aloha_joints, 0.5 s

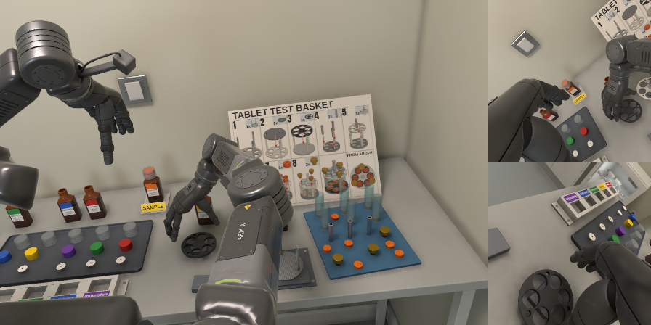R joints 90 11 -105 36 139 -82 -96, 573 -78 69, 0 0 -100, -40 92 0, 96, tips 15 -12 123, 21 106 124, 4 106 125, -12 107 122, -28 103 103. L joints 113 11 -64 92 73 -113 74, 438 -11 407, 0 0 -100, -100 0 0, 96, tips 15 12 123, 21 -106 124, 4 -106 125, -13 -107 122, -28 -104 102. Torso joints 303. Base. Camera -198 -300 721, 85 8 -51, 2 -99 -11
[1.964, 0.196, -1.111, 1.610, 1.282, -1.967, 1.294, 1.00, 0.015, 0.012, 0.123, 0.021, -0.106, 0.124, 0.004, -0.106, 0.125, -0.013, -0.107, 0.122, -0.028, -0.104, 0.102, 1.570, 0.197, -1.831, 0.620, 2.425, -1.424, -1.680, 1.00, 0.015, -0.012, 0.123, 0.021, 0.106, 0.124, 0.004, 0.106, 0.125, -0.012, 0.107, 0.122, -0.028, 0.103, 0.103, 0.303, 0.000, 0.000, 0.000]

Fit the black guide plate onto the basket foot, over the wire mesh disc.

[1.964, 0.196, -1.110, 1.611, 1.282, -1.967, 1.295, 1.00, 0.015, 0.012, 0.123, 0.021, -0.106, 0.124, 0.004, -0.106, 0.125, -0.013, -0.107, 0.122, -0.028, -0.104, 0.102, 1.481, 0.159, -1.810, 0.534, 2.389, -1.410, -1.750, 1.00, 0.015, -0.013, 0.123, 0.021, 0.107, 0.124, 0.004, 0.106, 0.125, -0.012, 0.106, 0.122, -0.028, 0.105, 0.102, 0.303, 0.000, 0.000, 0.000]
